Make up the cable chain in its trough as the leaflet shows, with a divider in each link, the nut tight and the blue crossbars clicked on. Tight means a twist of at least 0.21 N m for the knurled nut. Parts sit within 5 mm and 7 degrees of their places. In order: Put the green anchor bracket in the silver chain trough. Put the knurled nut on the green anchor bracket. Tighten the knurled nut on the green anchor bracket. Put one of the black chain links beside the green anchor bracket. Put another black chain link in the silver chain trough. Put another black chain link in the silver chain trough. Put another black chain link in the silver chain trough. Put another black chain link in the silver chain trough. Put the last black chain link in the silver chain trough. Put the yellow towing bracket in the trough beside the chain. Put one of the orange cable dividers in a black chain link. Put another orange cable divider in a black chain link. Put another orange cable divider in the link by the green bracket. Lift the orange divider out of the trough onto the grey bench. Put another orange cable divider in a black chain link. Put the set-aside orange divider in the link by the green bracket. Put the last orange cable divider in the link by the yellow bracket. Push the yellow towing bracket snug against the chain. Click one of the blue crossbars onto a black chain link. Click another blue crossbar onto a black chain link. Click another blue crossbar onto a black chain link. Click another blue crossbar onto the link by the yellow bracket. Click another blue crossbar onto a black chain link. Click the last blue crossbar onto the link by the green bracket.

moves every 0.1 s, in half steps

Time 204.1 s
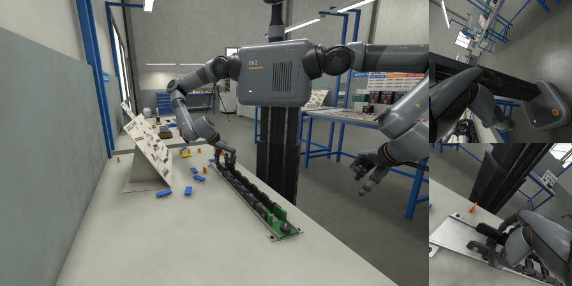C514 R510590483498600504598501518035t517510624i526577624m506545563r486543556e450504540 L613577408464590524465511407054t517501623i528406625m506456575r487460566e673486420

R496496498497500509500
R496500498497500507500
R497504499
R497506499
R497508499500500500500
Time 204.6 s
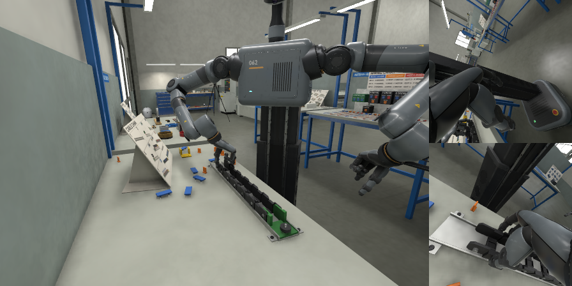C514 R510590483494600502598506518035t516510624i526577624m506545563r486543556e450503539 L613577408464590524465511407054t517501623i528406625m506456575r487460566e673486420

R499510498502500499500
R499510498502500496500
R500510500501500494500
R503510501501500494500
R500500500500500500500
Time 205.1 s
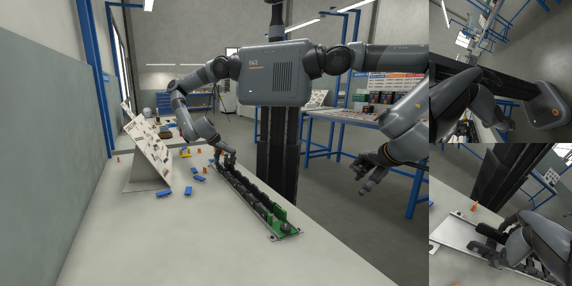C514 R510591483497600503598502518035t516510624i526577624m506545563r486543556e450504539 L613577408464590524465511407054t517501623i528406625m506456575r487460566e673486420

hold
hold
hold
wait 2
R500500500502500499500
R497498499504502492500
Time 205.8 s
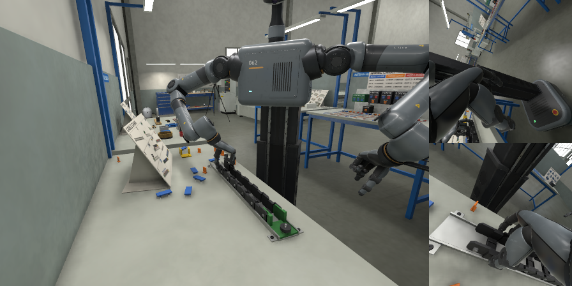C514 R510590483496600504598503518035t516510624i526577624m506545563r486543556e450504539 L613577408464590524465511407054t517501623i528406625m506456575r487460566e673486420

R497496499505504487500
R501496502504504488500
R504496502502502489500
R504498502502500492500
R506500501503500493500
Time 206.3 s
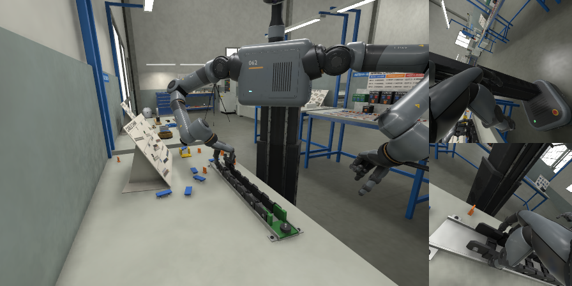C514 R510590483507600507598492516035t517510624i526577624m506545563r486543556e451504540 L613577408464590524465511407054t517501623i528406625m506456575r487460566e673486420

R506502501
R504504502
R504506502i498476494
R503508501500500500500
R500510500499500503500
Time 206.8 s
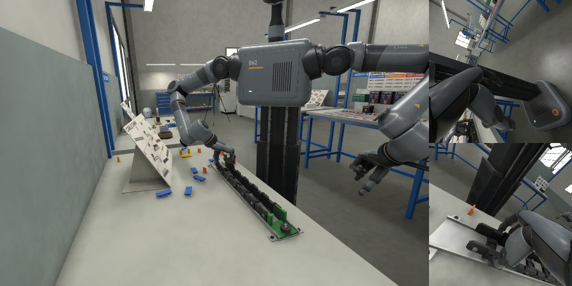C514 R510590483507599507598492516035t517509624i526577624m506545563r486543556e451505540 L613577408464590524465511407054t517501623i528406625m506456575r487460566e673486420

R500512500498500504500
R497512499497498507500
R500500500500500500500
hold
hold
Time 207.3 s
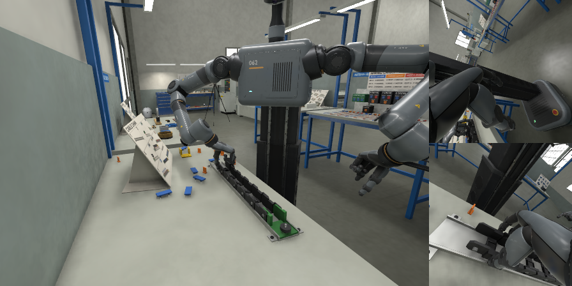C514 R511590483506600507599493516035t517509624i526577624m506545563r486543556e451505540 L613577408464590524465511407054t517501623i528406625m506456575r487460566e673486420

hold
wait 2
R500500500t502522497i498481496
R500498500t501507500i500494500
R500498500t500499500i500501500
Rt500499500i500501500
